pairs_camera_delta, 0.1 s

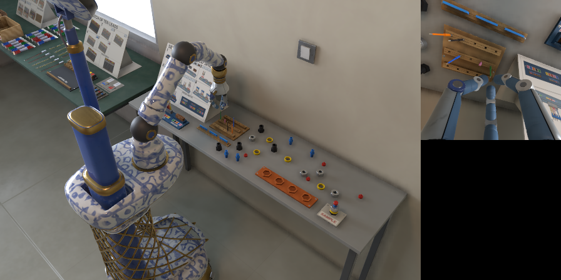R 50 -172 2032, 4 75 66, -58 -52 63, 13, tips 0 -14 146, 13 7 146, -12 7 146. Base. Camera 2099, -4 -75 -66

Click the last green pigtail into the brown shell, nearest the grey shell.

position x=+0 y=+3 z=+2 rotation rx=+0.0 ry=+0.0 rz=+0.0 grip=+1 thumb thumb_x=+0 thumb_y=+1 thumb_z=+0 index index_x=+0 index_y=+0 index_z=+0 middle middle_x=+0 middle_y=+0 middle_z=+0
